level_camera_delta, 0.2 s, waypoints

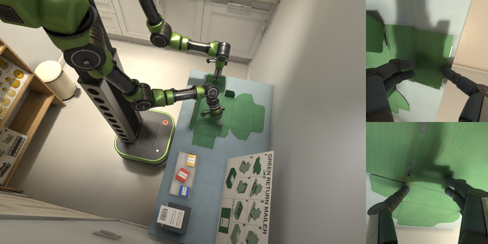R 212 1183 558, 23 97 10, -28 -3 96, 72, tips 0 -45 146, 12 44 147, -12 44 147. L 223 1186 840, -8 94 -33, 21 34 92, 49, tips 0 36 131, 12 -30 131, -12 -30 131. Base. Camera 2105, 1 91 41, 100 -1 0

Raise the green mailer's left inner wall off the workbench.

R498512500500500500485t500506500i500494501m500500500 L500470485499500500485t500494499i500500500m500500500 B500500500
